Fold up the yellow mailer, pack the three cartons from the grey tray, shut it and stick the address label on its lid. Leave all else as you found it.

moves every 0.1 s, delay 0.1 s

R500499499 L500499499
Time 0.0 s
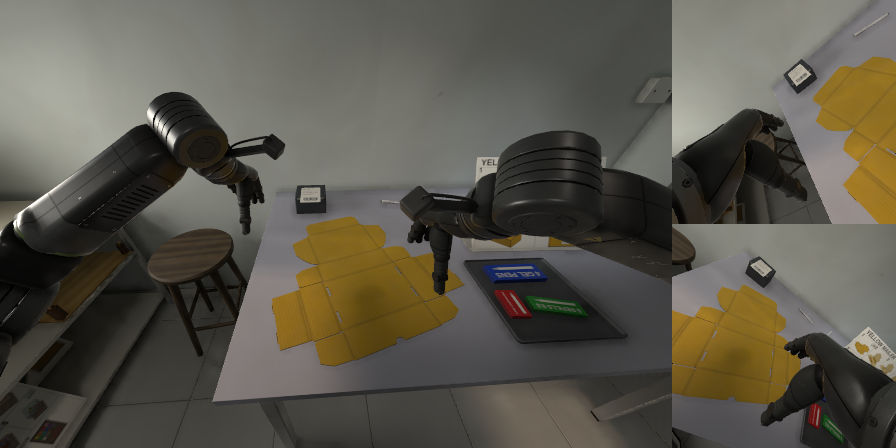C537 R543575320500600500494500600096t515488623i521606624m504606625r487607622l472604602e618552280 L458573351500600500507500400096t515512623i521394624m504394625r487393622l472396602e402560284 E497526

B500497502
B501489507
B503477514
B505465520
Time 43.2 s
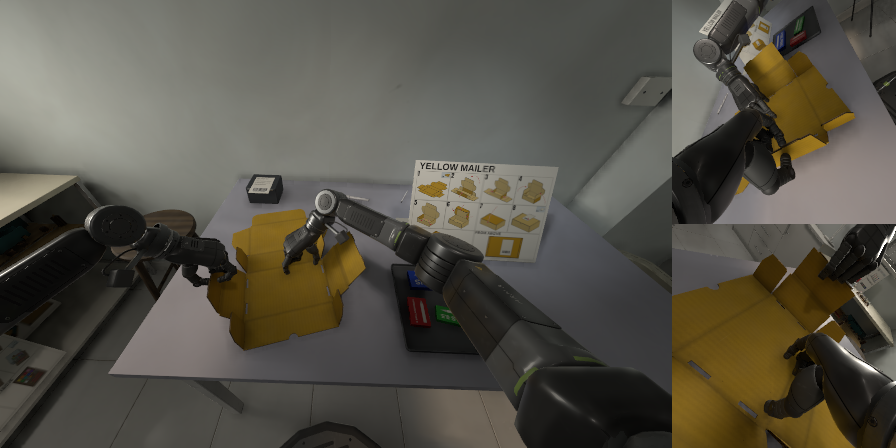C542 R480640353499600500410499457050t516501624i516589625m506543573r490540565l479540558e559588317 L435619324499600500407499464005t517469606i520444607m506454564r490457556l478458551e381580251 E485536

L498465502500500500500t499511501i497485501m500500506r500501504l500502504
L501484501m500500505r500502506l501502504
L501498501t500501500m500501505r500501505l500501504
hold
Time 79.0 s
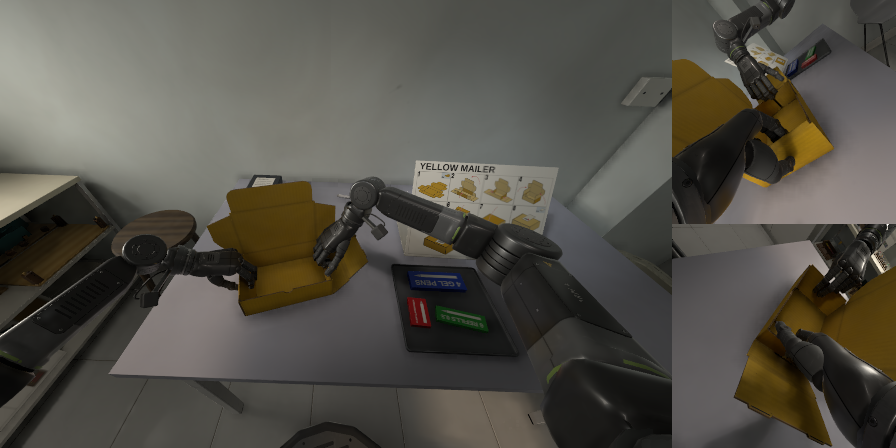C542 R510630352521597508407522471000t565595579i523581605m505584611r487580606l468569591e585579315 L446633332530595510409531473016t515468623i524438625m506438624r490458559l478459554e387594251 E485536

L502521501496500507500
L502522501495500511500t503474490i498512496m499510496r500501499l500500499e502495509
Rr499501501 L503522501494500512500
Rr499501501 L503522501494500513500t503473489m500510496
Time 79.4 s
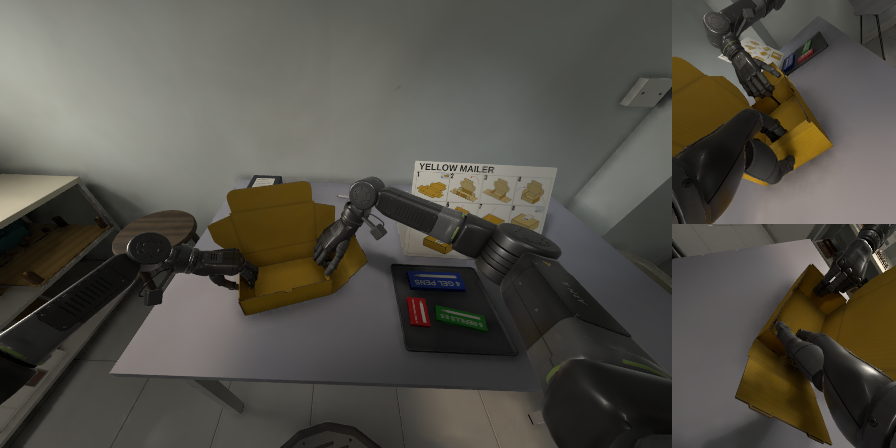C542 R510630352522597508407523472000t565595579i523581605m505584611r486579606l468569591e585579316 L446634333522597509407524473013t516467622i523439624m506439623r490456557l479459552e387592253 E485536

Ri502501501 L504523501493499512500
Rr499501501 L504523501493499512500t503472488i499510496r500501501
L504523501493499512500i499510496m499508496r500500501l500499500
Ri502501501 L504523501494500509500m499507497l500499499
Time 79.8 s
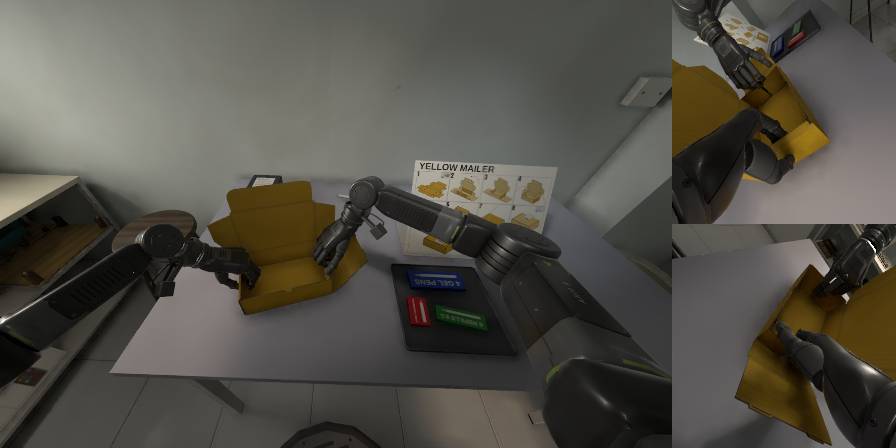C542 R510629352522597508407523472000t565595579i523580605m505584611r486578606l468569591e585579316 L446634333505600504404506471007t516466622i522443623m506443622r490457555l478459552e388587258 E485536

L504522501496500505500
hold
Lm500504498
Lt502473488i499505498
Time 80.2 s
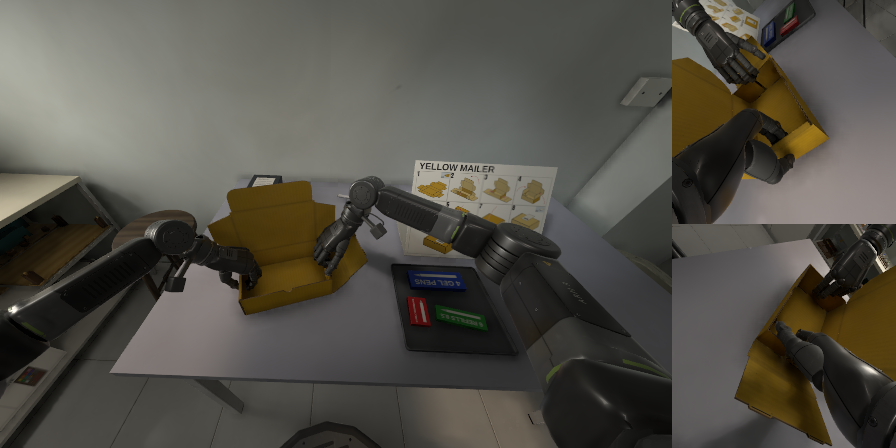C542 R510629352522597508407523472000t565595579i523580605m505584611r486578606l468569591e585579316 L446635333496600502404497471004t517465622i522446622m505446620r490457553l478458551e389585261 E485536

R503509500i503501501 L503519500497500498500t501480493i499504499m500502499r500500502
R503508500r500502500 L503513500497500496500t500494499i500501500m500501500r500500501
R503506500 L503507500498500493500t500501500i500499500m500499500
L503501500499500491500i500498500m500498500r500500501
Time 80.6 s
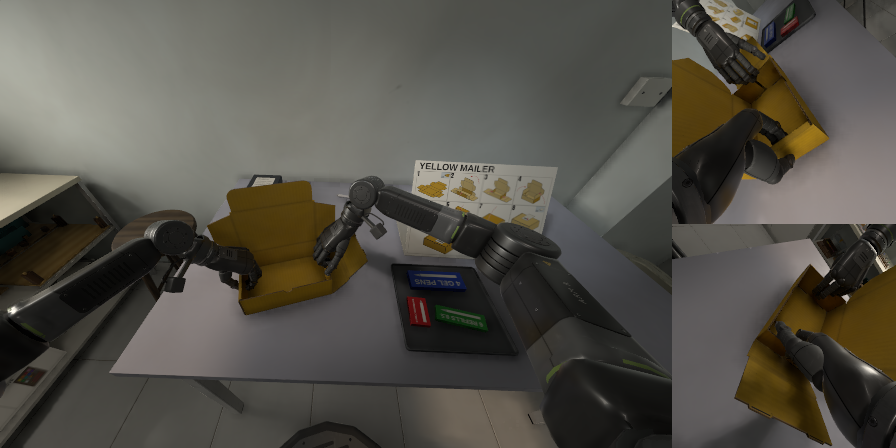C542 R510629352522597508407523472000t565595579i523580605m505584611r487578606l468569591e585579316 L446635333497600502404498471005t517466622i522447622m506446620r490457553l478458551e389586260 E485536

Rr499501501 L502495499500500490500t500498499i500498500r500500501
L500494498502500487500
L499494498504500485500
Ri501502502 L499497498503500489500t501493498
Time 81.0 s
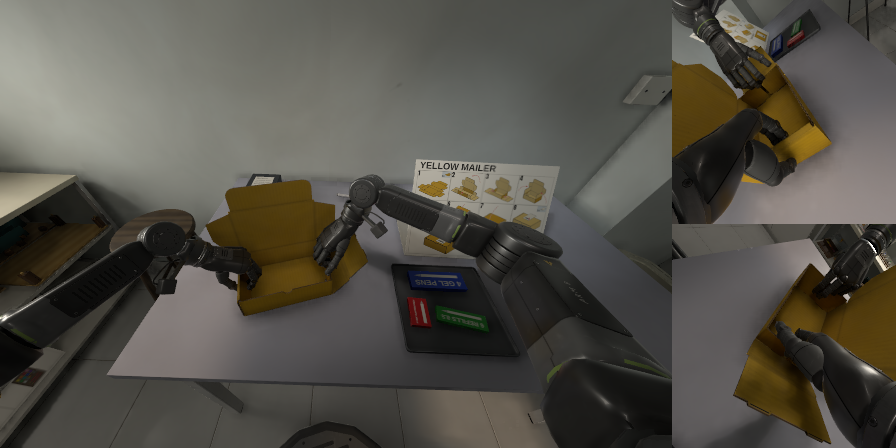C542 R511629351522597507407523471000t565595579i525580605m505584611r487578605l468569591e585578314 L447634331509600503405509472013t516472623i522444622m506444621r491457554l478458551e388588256 E485536

Ri500502502 Lt501492497i500502499
L500499500t501491497m500502499
Ri500502501 Lt499493500i501495502m500496503r499503512l501503509
Ri500502501 Lt500483496i500501500m500501501r499503510l501503507
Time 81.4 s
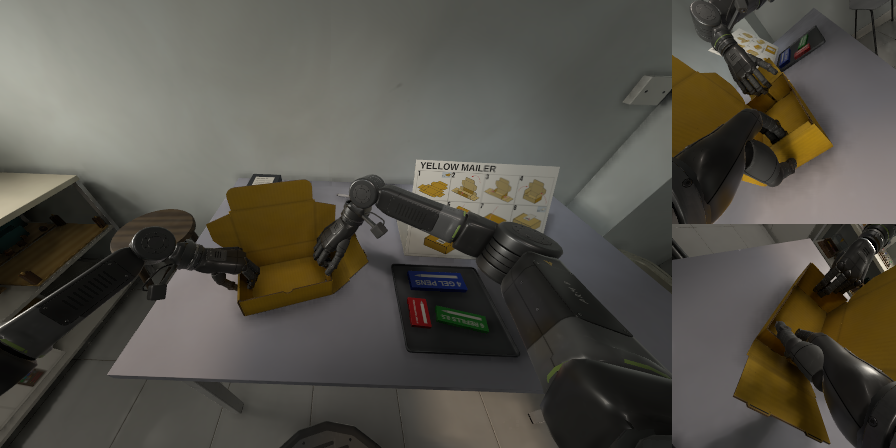C542 R511629351522597507407524471000t565595579i524580605m505584611r487578606l468569591e585578315 L447633331518598505406519472014t516472623i523443622m506443621r491457554l478458551e387590253 E485536

Ri500502501 Lt502471490i499508497m500507497r499501506l501501503
Lt503467486i498514494m499514493r500499498l501499498
L502501500t503468486i498513495m499513494
Ri500501500 Lt503468486r500499498l501499498
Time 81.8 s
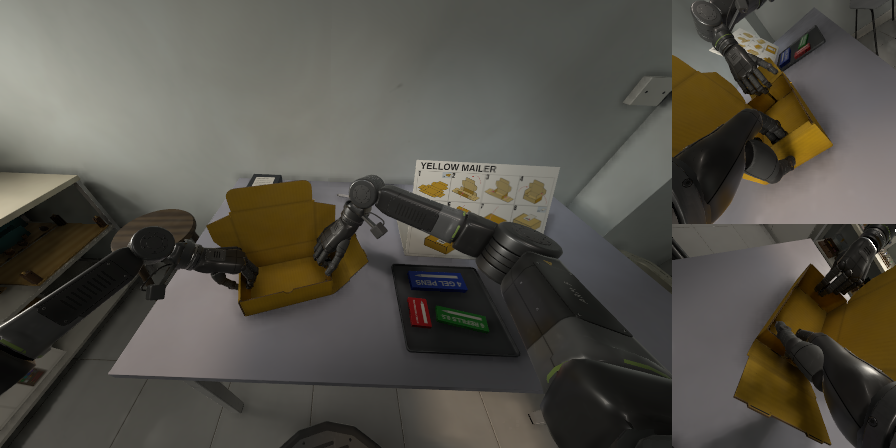C542 R511629351523597508407524471000t565595579i523581605m505584611r486578606l468569591e585579315 L447633331518598506406519472008t516468623i523445622m506445621r490458561l479460556e387590253 E485536

L503502500i498509497r500499498l500500498
Rr500501502 L503508500t504469486r500499497l500500498
L502514500i498510496l500500498e502504500
L502518500i499510496l500499498e502505499
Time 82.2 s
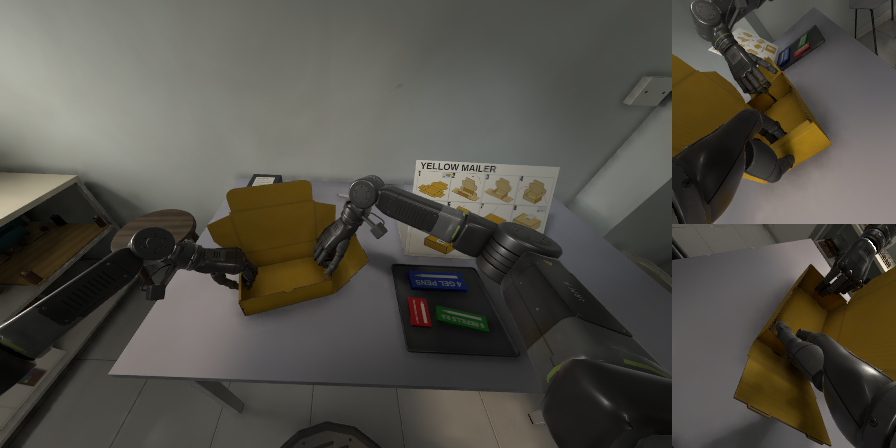C542 R511629351523597508407524471000t565595579i523581605m505584611r486578606l468569591e585579315 L446633331518598506406519472005t516466623i522446623m505446622r490457558l479460553e387590253 E485536

L502521500499499501500i499509496m501508496
L502522500497499505500
Rr500501500 L504523500495499510500
L504524500493500513500
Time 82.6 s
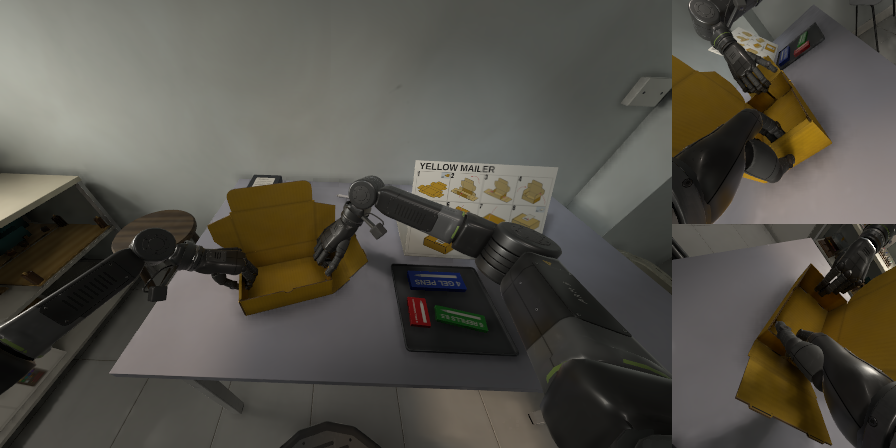C542 R511629352523597508407524472000t565595579i522581605m505584611r487578607l468569591e585579316 L446634333516599507406517472003t516465623i522447622m506447621r490456557l478459551e387589255 E485536

L505524500493500513500
Rr500501500 L505525500493500512500
Ri502501501 L505525500494500510500
Ri502501502
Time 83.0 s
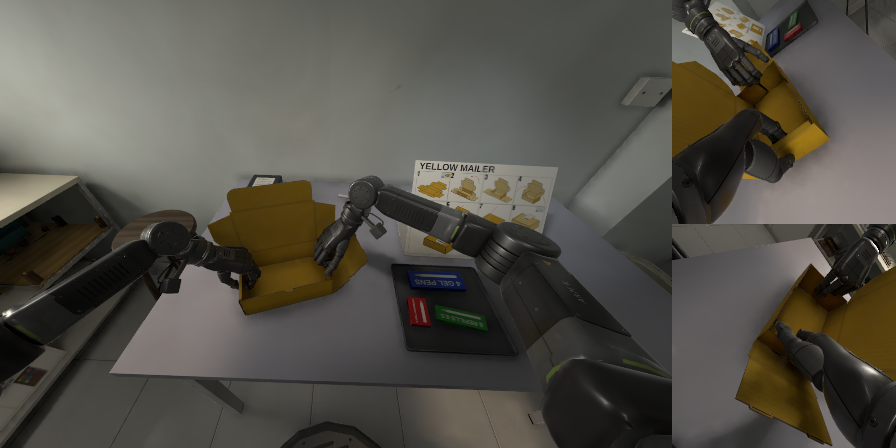C542 R511629352523597508407524472000t565595579i522580604m505584611r487578606l468569591e585579316 L446635333499600502404500471003t517465622i522447622m507447620r490457555l478459551e389586260 E485536

L503523499497500503500
Ri502501502
hold
Lt502470487i499506498m499506498r500500501
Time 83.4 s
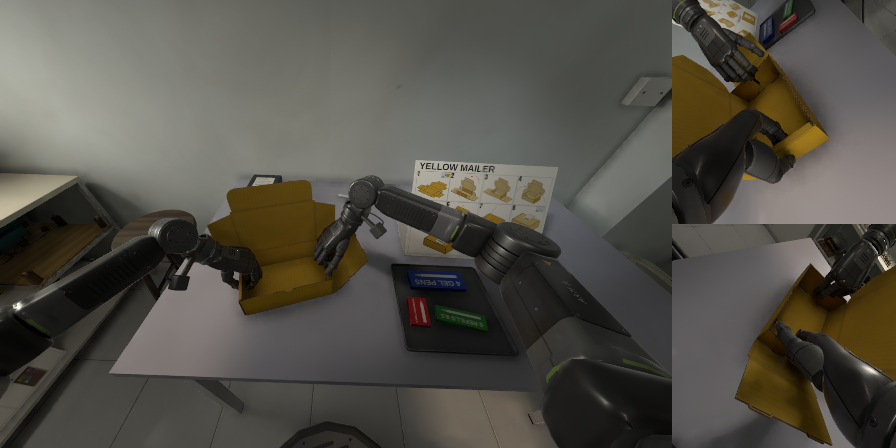C542 R511629352523597507407524472000t565595579i523580605m505584611r487579606l468569591e585579316 L446635333493600500405494471003t517466623i522448621m507448620r490457554l478459551e390585262 E485536

R502509500 L502517498498501497500t501485495i500503499m499503499
R502514500 L501510498499501494500t500500499i500499500m501500500
R503516500 L501503498500500491500t500501500m500499500r500500501
Rr499501500 L501497499501500489500t500501500i500498500m501497500
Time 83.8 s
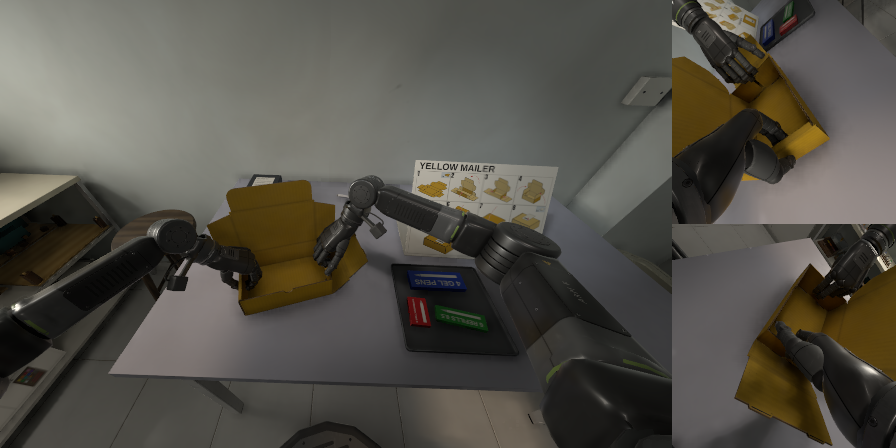C542 R510629351522597508407524472000t565595579i523579605m505584611r488578605l468569591e585579316 L446635332496600501404496471005t517468623i522448621m506448620r490457554l478459551e389585260 E485536

Ri502503502 L500494498502500487500i500497500m500497500
R504514499r498502501 L499494499503500484500
Ri502504502r498502502 L498496499503500486500t501497499
L499498499502500492500
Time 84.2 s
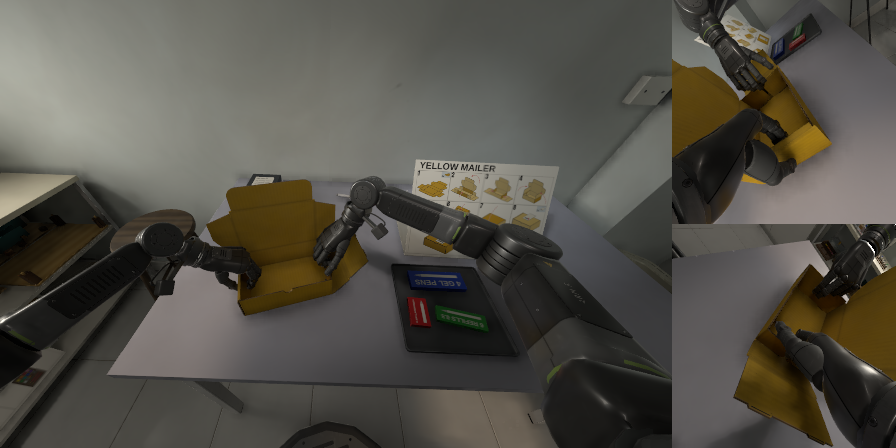C542 R510630351520598507407522471000t565595579i523579604m505584611r488577604l468569591e585579315 L447633331512599504405512472013t516472624i522444622m507444621r490457555l478459551e388588255 E485536

Ri502504503r498503503 L499499500t502495499
Rr497503503 Lt500497500i502492503m499493504r500503511l501502508
Rr497504503 Lt500488498i501497502m499498503r500503509l501502507
Lt501476493i500505499m499506499r500501505l501501503
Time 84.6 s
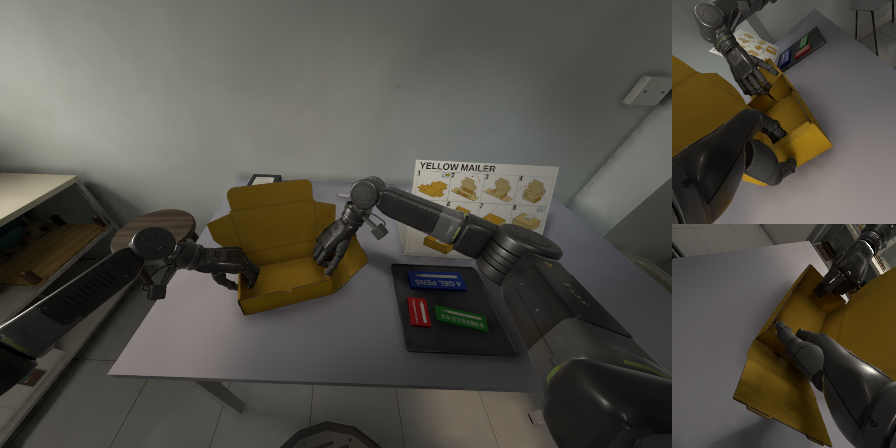C542 R510630351520598508407521471000t565595579i523580605m505584611r488577605l468569591e585579315 L447633332519598505406519472015t516472623i522442623m507442622r490458557l478459553e387590254 E485536

Rr497504503 L501501500t503467486i498513495m499516492r500499498l500499498
Li498512495l501500497
Rr497504503 L503501501t503469486i499510497m499513493r500499497l501499498
Li499508497l500499498
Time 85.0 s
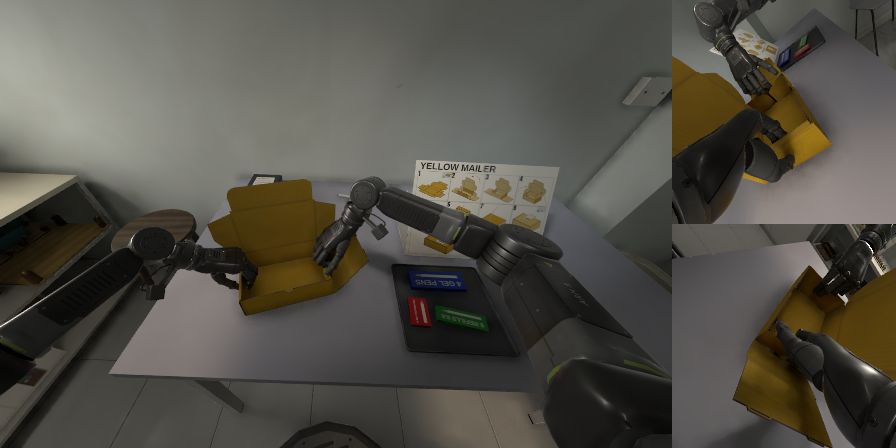C542 R510630351520598508407521471000t565595579i523581605m505584611r487577605l468569591e586579315 L446633332518598506406519472006t516466623i522445622m507445622r490458561l479460555e387590254 E485536

Ri502501502 L503505501r500499498l500500498e500499500
L503511501r499499498l500500498
L502516501i499507497r499500498l500499498
Ri502501501 L502519500l500499498
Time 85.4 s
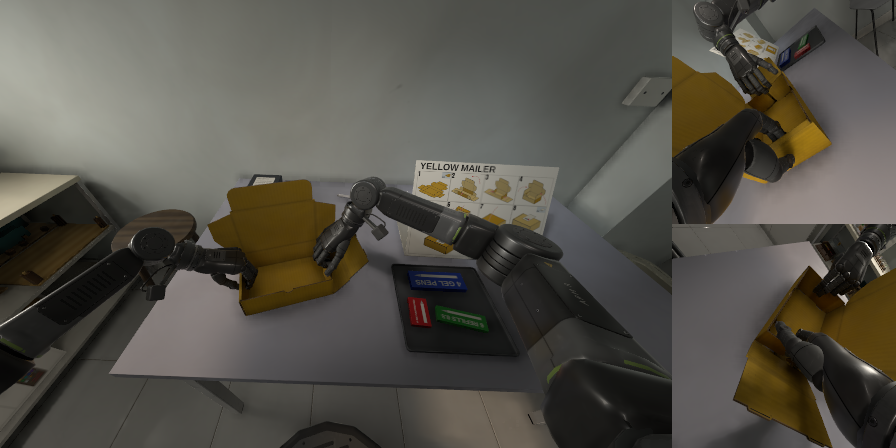C542 R510630351520598508407522471000t565595579i523581606m505584611r487578606l468569591e586580315 L446634332518598506406519472004t516465623i522446622m508446622r490456558l479460553e387590254 E485536

L503521501498499503500t503470486i499508497m498509496
L504522501496499508500
Ri503501501 L505523501494499512500
L505524501493500513500
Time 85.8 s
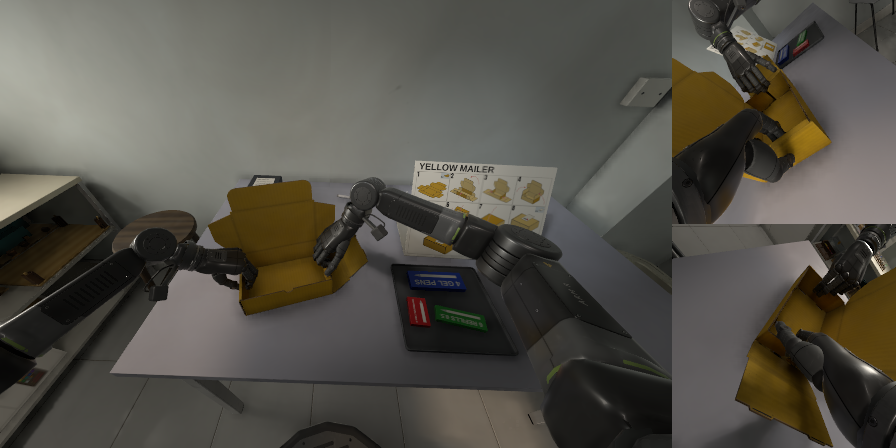C542 R510630352520598508407522472000t565595579i522581605m505584611r486578606l468569591e585580316 L446634333514599507405515472003t517465622i522446622m507446622r489456557l478459551e387589256 E485536

Ri503501501 L506524501493500513500
L505524501494500512500
L505524501495500509500
Ri503501501
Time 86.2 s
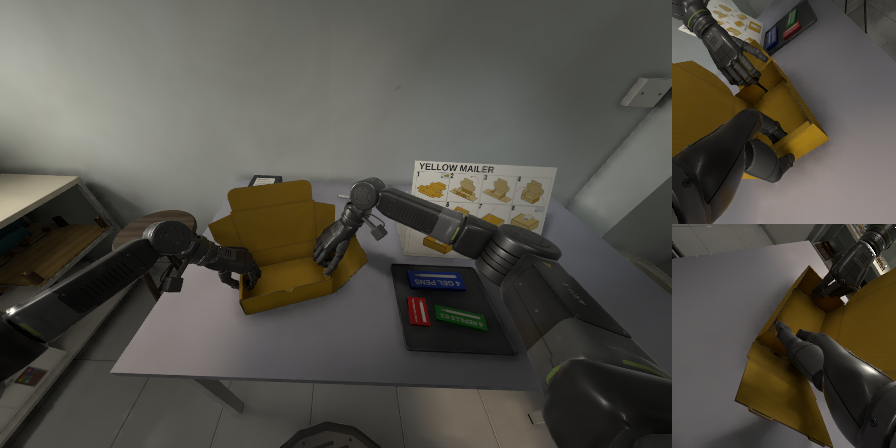C542 R510630352520598508407522472000t565595579i522580605m505584611r487578606l468569591e585580316 L446635333498600501404498471003t517465622i522446622m507447621r489457556l478459551e389585261 E485536

hold
Lr501500500l500499500
hold
R504514501i504501502 L502519500497500499500t501478491i500504498m499505498
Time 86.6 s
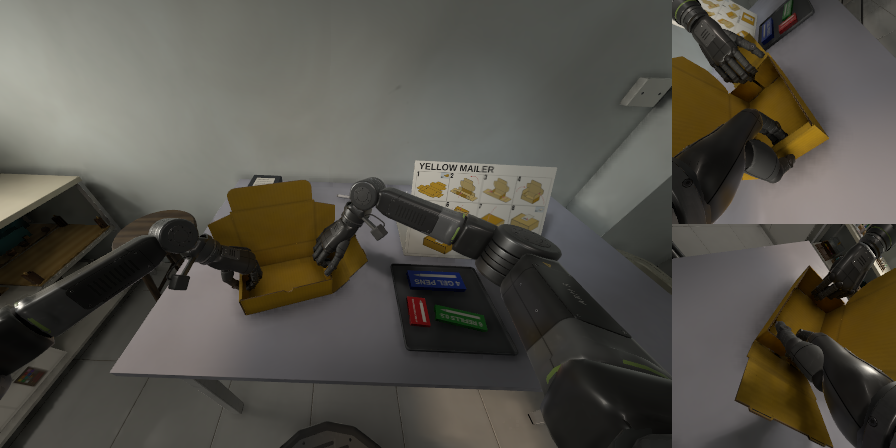C542 R510630352520598508407522472000t565595579i523580604m505584611r487578606l468569591e585580316 L446636333494600500404494471003t517466623i522447622m507448621r490456555l478458550e390585262 E485536

R504509501 L502513499499500496500t500493498i500501500m500501500r499500501l500501500
R504505501 L501507499500500492500t499500500i500499500m500499500r499500501
R504505500r498502502 L501500499501500489500t500500499i500498501m500498501
L500494499502500488500t500499499i500497500m500497500
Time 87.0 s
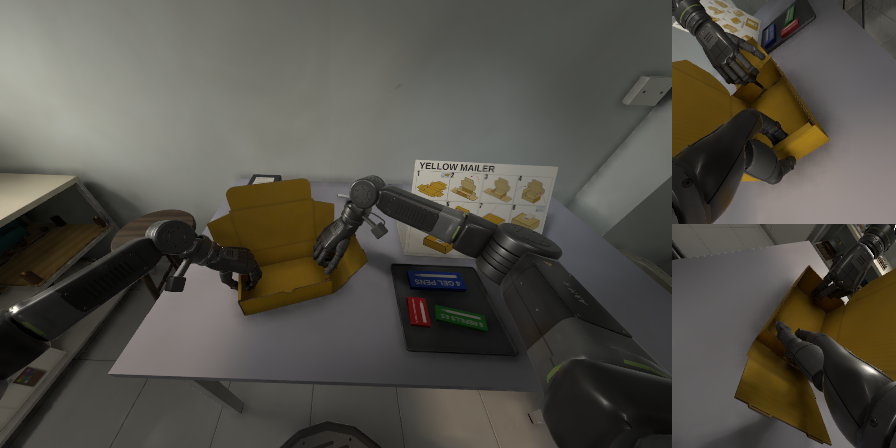C542 R510629351521597508407522471000t565595579i525580605m505584611r486579607l468569591e585579315 L447635332499600501404499472007t516470623i522447622m507447621r489456554l477459550e389585260 E485536

L499494499503500486500t500499499i500497500m500497500
Ri500502502r499501501 L498494499504500485500
R502507499 L498498498502499489500t500496499
Ri500502501r500501501 L499499499t501495499
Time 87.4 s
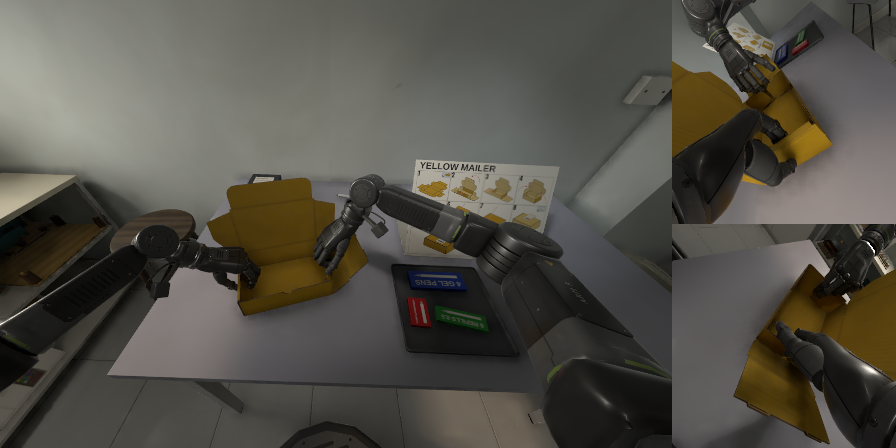C542 R511629351522597508407523471000t565595579i525580606m505584611r486579607l468569591e585579315 L447633331516599505405517472015t516473623i522442622m507443622r489456556l477459550e388589255 E485536

Lt499498501i501492503m500495503r501504510l502502509
Rr500502500 L500499500500500500500t500491499i501496502m499498502r501503509l502502508
L501500499t501479494i500504499m499505499r500502505l501500505
Ri500501500 Lt503469488i499513496m499515493r500499498l500499498
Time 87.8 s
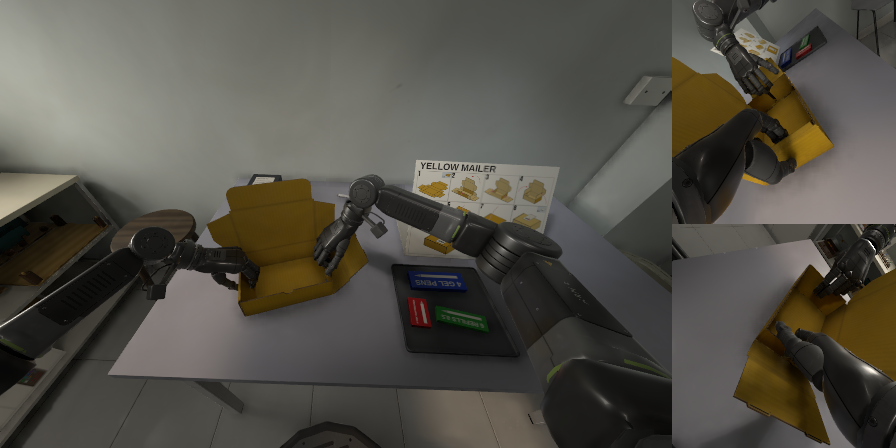C542 R511629351522597508407524471000t565595579i525580606m505584611r486579606l468569591e585579315 L447633331519598505406519471018t516471624i523437625m507438624r490460563l479461558e387590253 E485536

Ri499502500 Lt503469486i498513495m499517491l501500497
Rr500501501 Lt503468486i499510497m499513494r500499497l501499498
Rr500501501 Lt503469486r500499498l501499498
Ri499501501 L503502500m498511495r500499498l500500498
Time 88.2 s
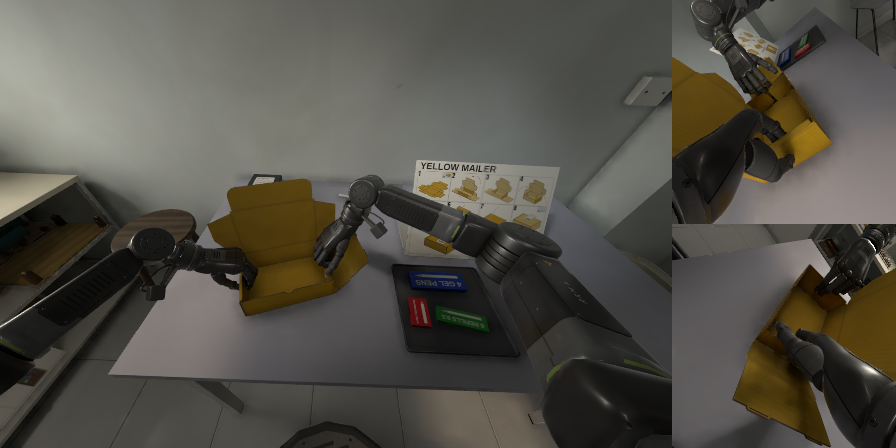C542 R511629351523597508407524471000t565595579i524581605m505584611r486579606l468569591e585579315 L447633331518598506406519472004t516465623i522446622m507446622r490458560l479460555e387590253 E485536

Ri499500501r500501501 L502508500r500499497l500500498e501501501
L502514500t503471486m499512493l500500498
L501518500m501512493
Ri501500500 L501521500499500501500t503470486i498509496m502510495l500499499
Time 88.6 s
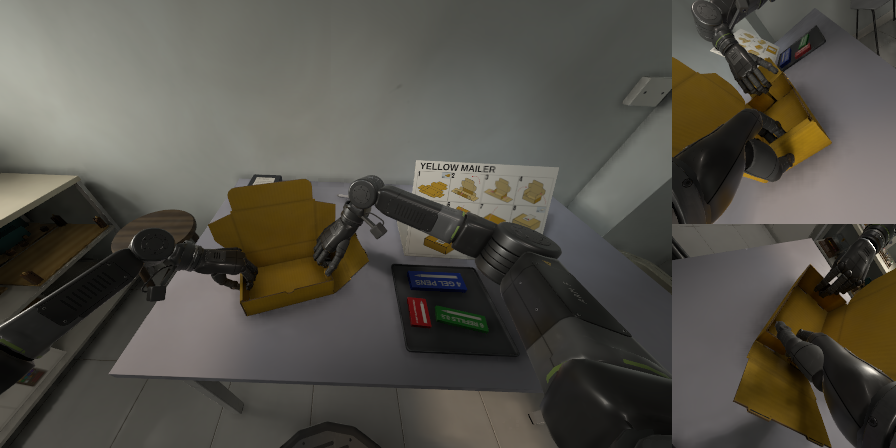C542 R511629351523597508407524471000t565595579i522581605m505584611r487579606l468569591e585579316 L446634332519598506406520472003t516464623i523446623m504446622r490456557l479460552e387590254 E485536

L502522500497500506500
L503523500495499511500
Ri502500501 L504523500493499514500
Rr500500501 L504524500493500514500
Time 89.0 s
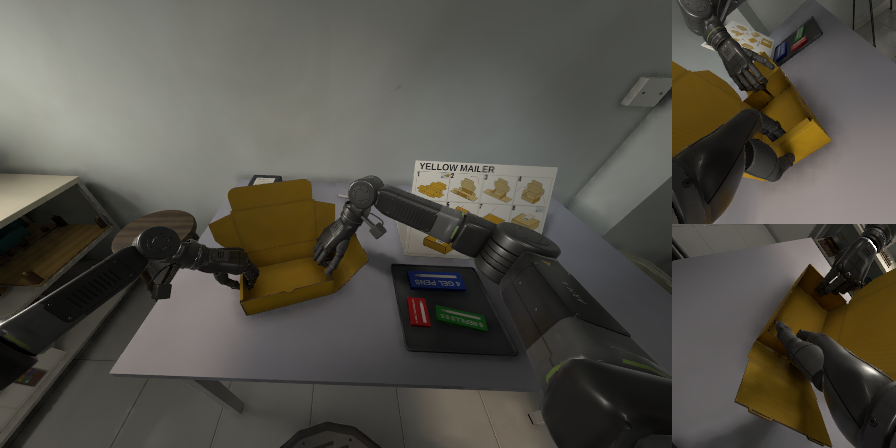C542 R511629352523597508407524472000t565595579i522580604m505584611r487579606l468569591e584579316 L446634333510599506405511471003t517464622i522445623m507446622r490456556l478459551e387588256 E485536

Rr500499500 L504524500493500512500
Ri502501501 L504524500494500511500
hold
Rr500501500
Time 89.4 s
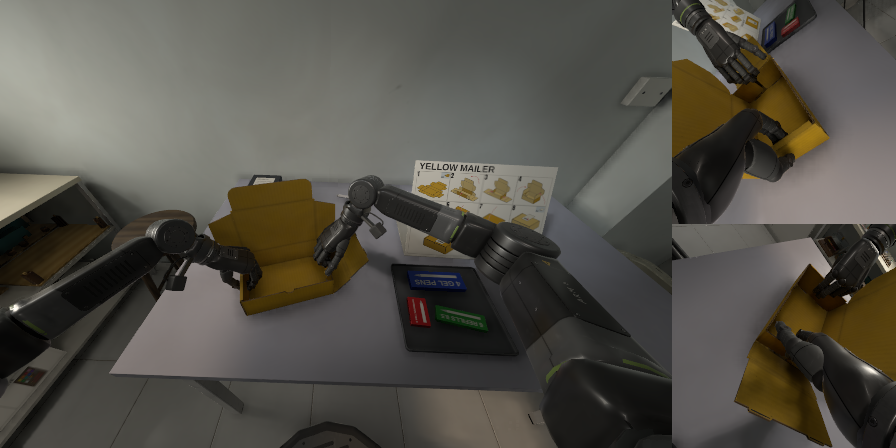C542 R511629352523597508407524472000t565595579i522580605m505584611r487578606l468569591e584579316 L446635333495600500404495471003t517465623i522446622m507446621r490456556l478459551e389585261 E485536

hold
hold
Ri502502501
L500522498t501475490i499504499m499506499r500501500l500499499
Ri503502502 L500522497498499500500t501480492i500502499m499504499
